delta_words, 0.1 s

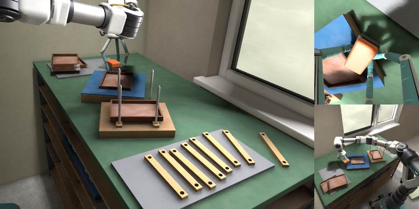R -163 434 1248, 6 98 -21, 83 7 55, 36, tips 0 -42 199, 6 14 194, -4 14 193. Base. Camera 1290, 4 44 90, 100 -8 0

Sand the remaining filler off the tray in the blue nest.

R left 26 up 3 away 6 tipaway 0 close 15t499537491i500481497m502474494 B500500500
